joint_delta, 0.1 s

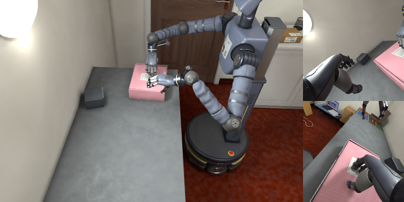R joints 69 21 -67 77 90 -75 -32, 548 -10 898, -13 -7 -99, 12 99 -8, 42, tips 15 20 124, 21 74 125, 4 80 126, -13 75 122, -28 77 109. L joints 13 48 -2 130 36 -63 24, 537 277 1007, 49 -10 -87, -85 17 -50, 69, tips 15 -4 124, 21 -89 125, 4 -89 125, -13 -89 122, -27 -92 108. Torso joints 664. Base. Camera 519 1270 1879, 3 -71 -70, -100 -5 1

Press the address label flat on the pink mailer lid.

R495515499503501490495497t500501500i500499500m500494500r500500500l500499500 L503499497498499499500499t500500500i500500500m500500500r500500500l499500500 B500500500
